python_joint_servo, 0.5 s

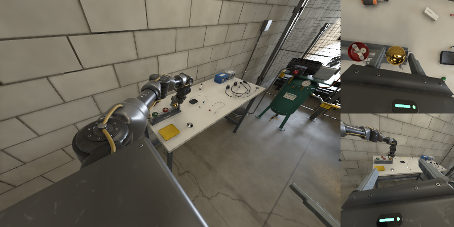R joints 89 54 -94 144 -1 -18 -116, 416 -44 405, 31 95 -7, 88 -26 40, 110. L joints 81 47 -96 41 -71 -25 -11, 590 680 88, 5 50 -86, 99 -10 0, 63. Torso joints 776. Camera 101 68 660, 44 61 -66, 81 -58 0
right.servo_j([1.559, 0.948, -1.641, 2.510, -0.010, -0.312, -2.031])
right.gripper.move(0.110)
left.servo_j([1.411, 0.816, -1.668, 0.721, -1.244, -0.436, -0.199])
left.gripper.move(0.063)
torso.move(0.776)

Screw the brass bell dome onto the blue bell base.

right.servo_j([1.561, 0.947, -1.640, 2.510, -0.011, -0.313, -2.030])
left.servo_j([1.423, 1.061, -1.722, 1.121, -0.996, -0.388, -0.600])
left.gripper.move(0.046)
